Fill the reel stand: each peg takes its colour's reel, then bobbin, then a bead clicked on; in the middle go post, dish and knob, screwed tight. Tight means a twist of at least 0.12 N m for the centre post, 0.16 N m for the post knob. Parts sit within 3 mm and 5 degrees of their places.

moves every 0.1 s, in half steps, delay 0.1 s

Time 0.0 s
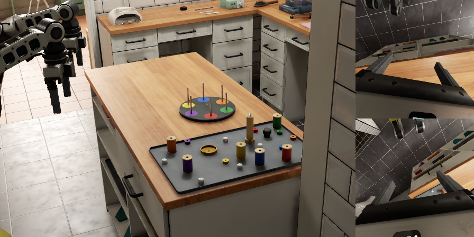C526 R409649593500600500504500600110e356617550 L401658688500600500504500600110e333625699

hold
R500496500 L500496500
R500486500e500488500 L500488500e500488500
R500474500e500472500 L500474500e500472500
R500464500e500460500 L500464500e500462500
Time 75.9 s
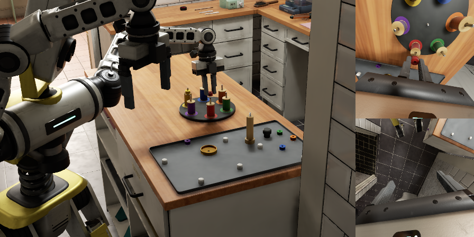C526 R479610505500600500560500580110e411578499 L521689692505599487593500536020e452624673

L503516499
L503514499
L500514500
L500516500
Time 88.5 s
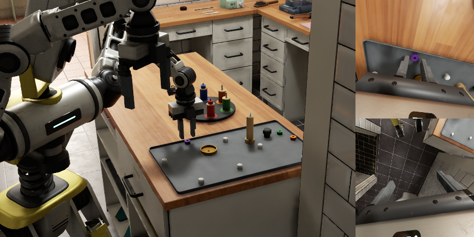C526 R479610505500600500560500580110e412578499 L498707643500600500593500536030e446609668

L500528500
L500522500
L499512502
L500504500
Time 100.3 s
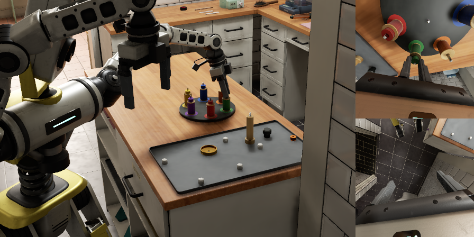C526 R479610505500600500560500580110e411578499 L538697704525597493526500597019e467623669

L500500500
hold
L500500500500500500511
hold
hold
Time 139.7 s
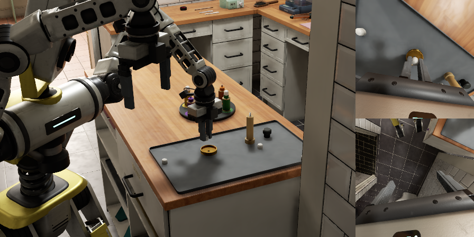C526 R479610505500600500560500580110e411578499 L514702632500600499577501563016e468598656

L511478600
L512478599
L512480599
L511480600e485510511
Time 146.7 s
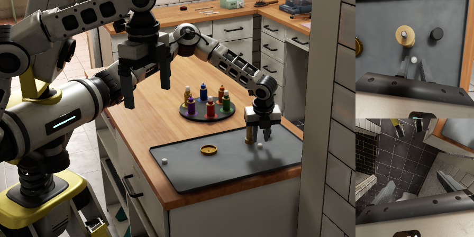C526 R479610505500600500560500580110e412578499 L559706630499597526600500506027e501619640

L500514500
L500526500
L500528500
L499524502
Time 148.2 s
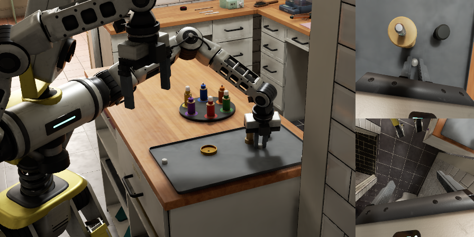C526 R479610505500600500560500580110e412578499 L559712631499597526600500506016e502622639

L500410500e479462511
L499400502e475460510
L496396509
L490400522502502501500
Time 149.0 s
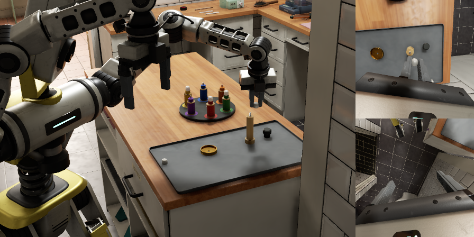C526 R479610505500600500560500580110e412578499 L555677640500597526600499503016e489610649

L460512596500506500500e447496538
L460514596e451490528
L459514598502504501500e454488521
L459514598502506501500
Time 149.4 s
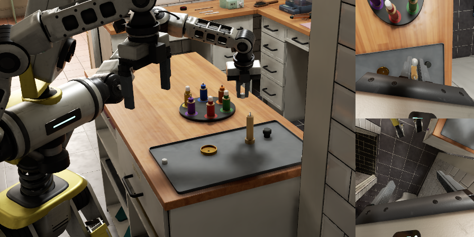C526 R479610505500600500560500580110e412578499 L546678661500597525600500500016e477609658

L460514596
L460514596500504500500
L459514598500504500500
L458514595502504501500
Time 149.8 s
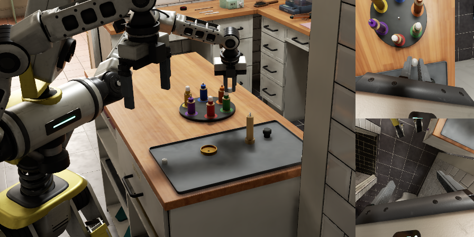C526 R479610505500600500560500580110e412578499 L537681683501597526600500496016e468608663

L460512596502506501500
L460512596
L460514596500504500500e489518513
L460514596500506500500
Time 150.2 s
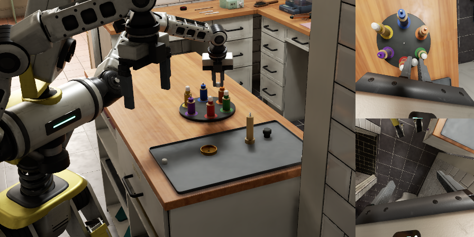C526 R479610505500600500560500580110e412578499 L528684704502597526600500493016e462611666

L460512594502506501500
L462514590502504501500
L468512573
L478508554500502500500
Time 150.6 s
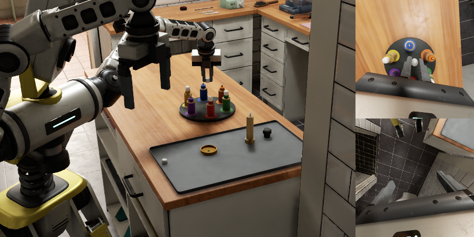C526 R479610505500600500560500580110e411578499 L520688725503597526599500489016e461618669

L488502527
L497500507502502501500
hold
hold
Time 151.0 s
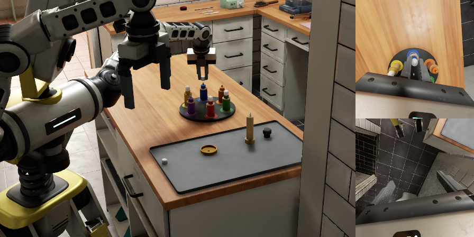C526 R479610505500600500560500580110e411578499 L516689732503597526599500488016e462623670

L500506500
L500514500
L500516500
L500514500
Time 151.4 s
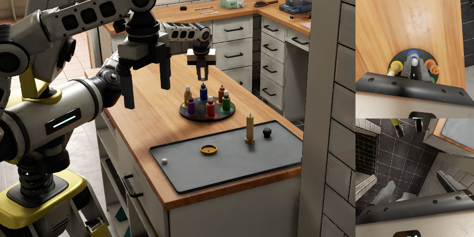C526 R479610505500600500560500580110e411578499 L516690733503596526599500488016e462623670

L500512500
L501512498
L501524498
L500532500
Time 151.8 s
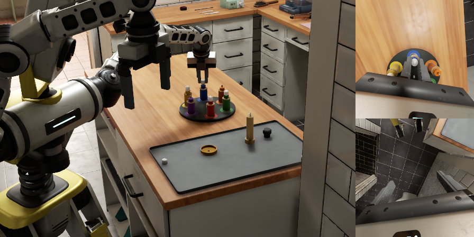C526 R479610505500600500560500580110e411578499 L516693732503596526599500488016e463624671

L500534500
L500540500
L501540498
hold
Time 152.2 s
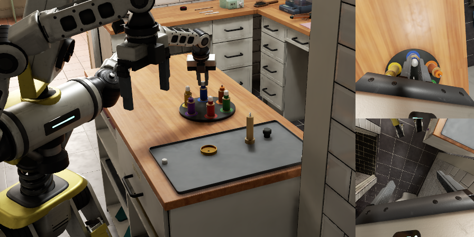C526 R479610504500600501560499580110e411578499 L516695732505596527599498488017e463626671

hold
L501514498
L500496500
L500492500
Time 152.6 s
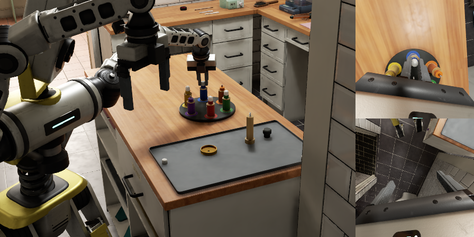C526 R479610505500600501560500580110e411578499 L516695732504596527599499488016e462625671

hold
hold
L500500500
hold
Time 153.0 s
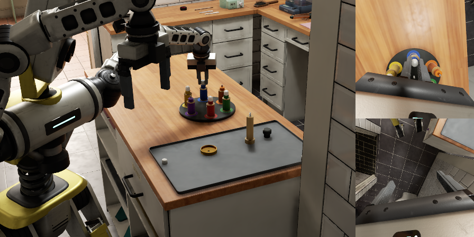C526 R479610505500600500560500580110e411578499 L516694732503596526599500488016e462625671

L500496500
L500478500
L500464500e500482496
L500474500e501486496
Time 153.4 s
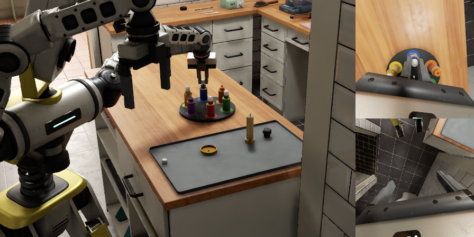C526 R479610505500600500560500580110e412578499 L517691732503596526599500488016e462623670

Le501496498
hold
hold
hold
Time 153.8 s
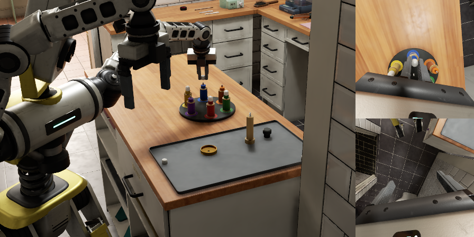C526 R479610505500600500560500580110e412578499 L517689732503597526599500488016e462622670

L497504501
L497510501
L499512502
L500512500
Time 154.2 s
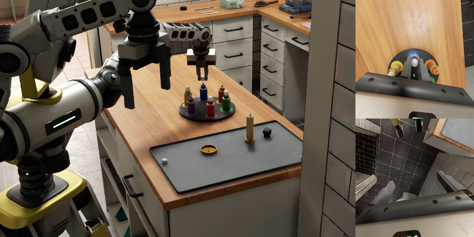C526 R479610505500600500560500580110e412578499 L516690733503596526599500488016e462623670

L500512500
L500512500
L500510500
L500506500
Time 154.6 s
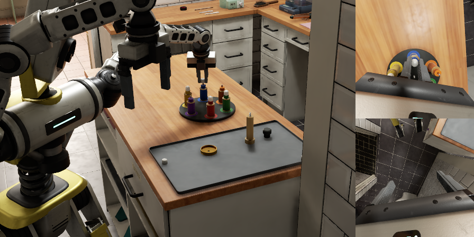C526 R479610505500600500560500580110e412578499 L516692733503597526599500488016e463624671

hold
hold
L500522500
L500536500
L500544500
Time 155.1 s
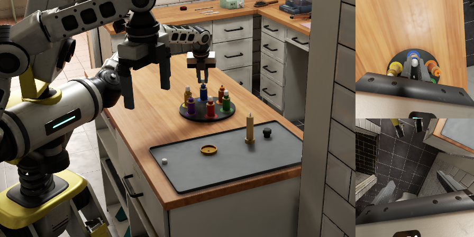C526 R479610505500600501560500580110e412578499 L516693733504596527599499488016e462624671

L500542500
L500536500
hold
hold
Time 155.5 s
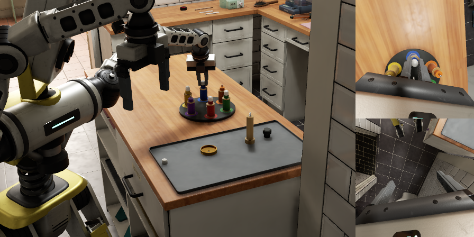C526 R479610504500600501560499580110e411578499 L516695733505596527599498488016e462626671

L502508505500500500500
hold
hold
hold
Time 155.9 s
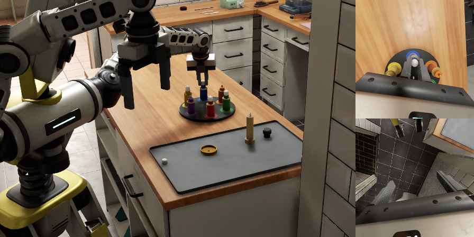C526 R479610505500600500560500580110e412578499 L516695733506596526599497488016e462625671

L502502501500500500500
hold
hold
hold
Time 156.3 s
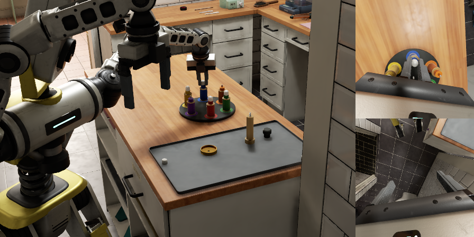C526 R479610505500600500560500580110e412578499 L516695733505596526599498488016e461625671

L500500500
hold
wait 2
L500502500500500500511
hold
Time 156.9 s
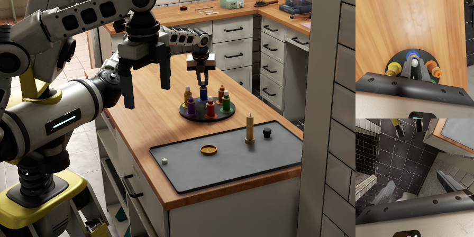C526 R479610505500600500560500580110e412578499 L516695733506596526599498488016e461625671

hold
hold
L500496500499500502500
L500480496498500506500
L498462493
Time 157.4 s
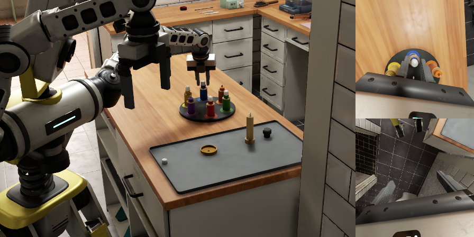C526 R479610505500600500560500580110e412578499 L516695733505596526599498488027e462625671

L498466495
L498482499
hold
hold
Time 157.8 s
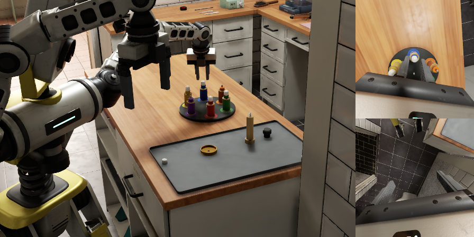C526 R479610505500600500560500580110e412578499 L516688731503597526599500488027e461622670

L501500498500500500473
L500500500
hold
hold
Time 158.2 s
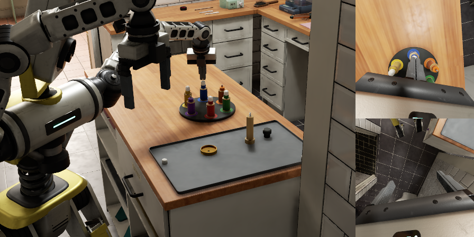C526 R479610505500600500560500580110e412578499 L516688732503597526599500488000e461622670

L500502500
L500512500
L501524498
L501528498
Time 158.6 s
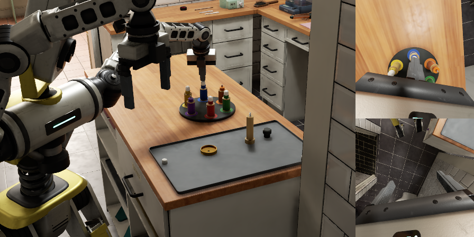C526 R479610505500600500560500580110e412578499 L516690732503597526599500488000e461623671

L500530500
L500534500
L500536500
hold
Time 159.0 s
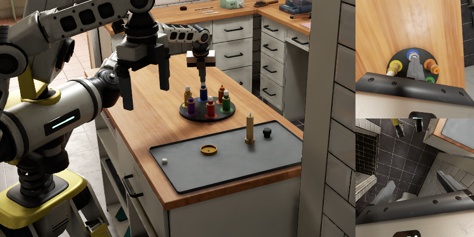C526 R479610504500600501560499580110e411578499 L516691732505596527599498489000e461623671

L500534500
L500512500
L500488500
L500482500
hold
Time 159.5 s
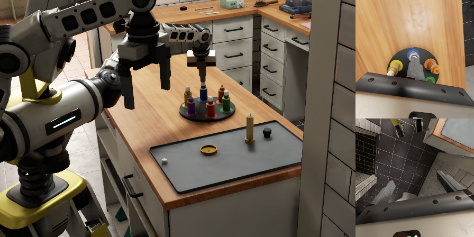C526 R480610505500600500560500580110e412578499 L516690732503597526599500488000e461623671

hold
hold
hold
hold
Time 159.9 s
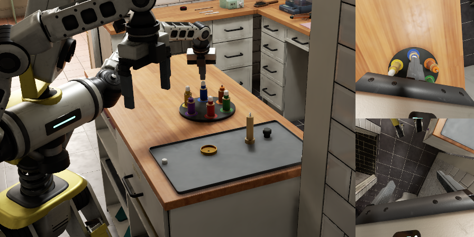C526 R479610505500600500560500580110e412578499 L516688732503597526599500488000e461623671

L500500500500500500527
L500500500
hold
hold
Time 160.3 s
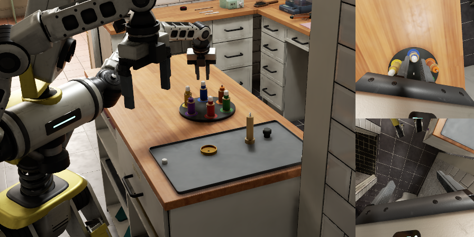C526 R479610505500600500560500580110e412578499 L516688732503597526599500488027e461622671

L499508502
L500526504
L502534505
L503522503
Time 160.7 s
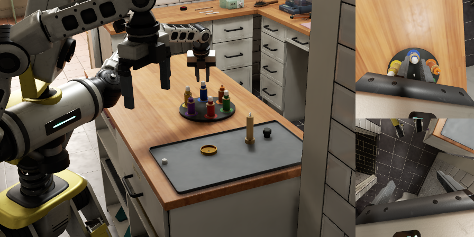C526 R479610505500600500560500580110e412578499 L516692732503597526599500488027e462624671

L499510502
hold
hold
L500500500500500500473
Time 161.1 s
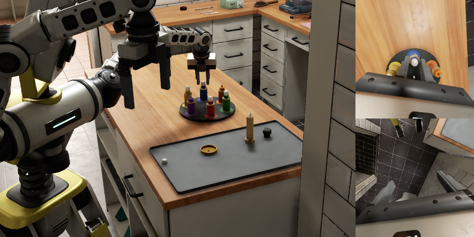C526 R479610505500600500560500580110e412578499 L516694732503597526599500488027e462626671

hold
hold
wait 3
L500496500
L500492500
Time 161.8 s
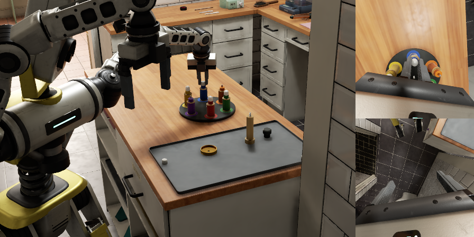C526 R479610505500600500560500580110e412578499 L516694732503597526599500488016e462626671

hold
hold
L500494500500500500511
L500498500
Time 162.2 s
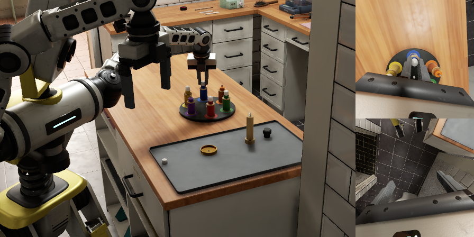C526 R480610505500600500560500580110e412578499 L516694732503597525599500488016e462626671

hold
hold
hold
hold
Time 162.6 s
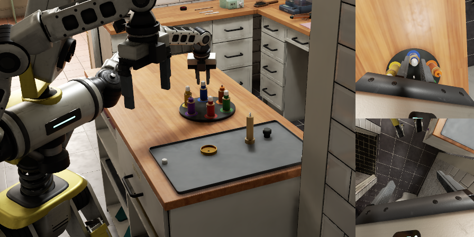C526 R479610505500600500560500580110e412578499 L517694733503597525599500488027e463626671

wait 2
L497472486498504499500
L491448467496508500500e469454497
L481456437490514503500e453446495
L476480410484520503500e440450495
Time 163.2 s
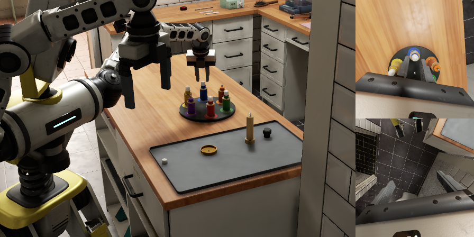C526 R479610505500600500560500580110e412578499 L515688729503597524599500485027e459621671

L472500398480522503500
L469514394479524505500
L472520393480524507500
L472518393480524507500
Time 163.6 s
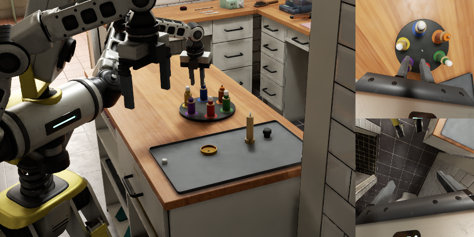C526 R479610505500600500560500580110e412578499 L509687708504599511595500469027e446612670

L470518393480524507500e468488494
L467520394482524508500e474488495
L469520394481524510500e482492496
L469518394481524510500
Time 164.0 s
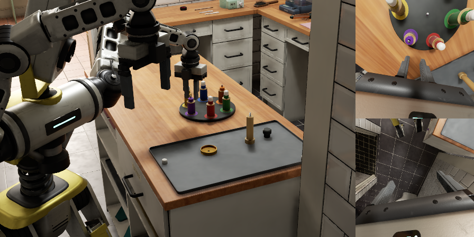C526 R479610505500600500560500580110e412578499 L503691685498600497588500452027e439609668

L469518396483524511500
L469518396485524511500
L469518396484524513500
L468516398484524513500
